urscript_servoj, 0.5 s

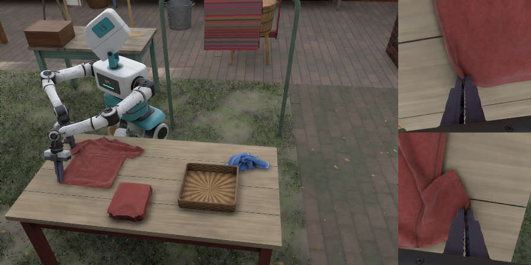R joints 96 19 -107 91 -83 74 41, 460 -52 794, -1 3 -100, 49 -87 -3, 4. L joints 86 8 -96 45 72 -76 69, 684 148 798, 30 19 -94, -48 87 2, 4. Torso joints 277. Base. Camera 1249 1596 2106, -62 -50 -60, -61 79 -3
servoj([1.6796, 0.3385, -1.8687, 1.5968, -1.4527, 1.2839, 0.7128]) # right
rq_move(247) # right
servoj([1.5001, 0.1366, -1.6742, 0.7810, 1.2600, -1.3252, 1.2128]) # left
rq_move(248) # left
set_torso([0.277])
set_base([0.000, 0.000, 0.0000])

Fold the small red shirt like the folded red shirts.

servoj([1.6968, 0.3640, -1.8625, 1.6330, -1.4422, 1.2968, 0.7198]) # right
rq_move(243) # right
servoj([1.4999, 0.1440, -1.6719, 0.7856, 1.2631, -1.3326, 1.2097]) # left
rq_move(243) # left
set_base([0.000, 0.000, 0.0006])
